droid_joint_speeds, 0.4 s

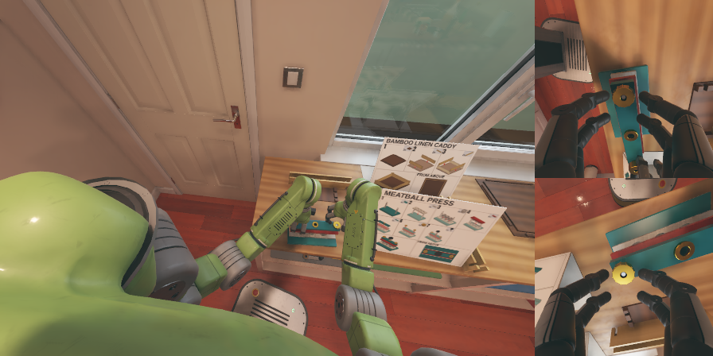R joints -8 -6 34 84 126 139 46, 487 -143 905, 7 0 -100, 2 100 0, 40, tips 19 -28 146, 18 28 147, -18 27 146, -18 -27 146. L joints -27 -14 46 78 130 139 -17, 418 8 906, 1 -6 -100, 99 13 0, 40, tips 19 28 147, 18 -28 147, -18 -28 146, -18 28 146. Torso joints 786. Base. Camera 101 26 1623, 55 22 -81, 37 -93 0

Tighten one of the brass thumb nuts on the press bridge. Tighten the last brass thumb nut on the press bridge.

[0.00, -0.15, 0.28, -0.18, 0.17, -0.05, -1.89, 0.68, 0.000, 0.000, 0.000, 0.000, 0.000, 0.000, 0.000, 0.000, 0.000, 0.000, 0.000, 0.000, 0.00, 0.18, -0.37, 0.28, -0.19, 0.04, 2.14, 0.68, 0.000, 0.000, 0.000, 0.000, 0.000, 0.000, 0.000, 0.000, 0.000, 0.000, 0.000, 0.000, 0.000, 0.000, 0.000, 0.000]
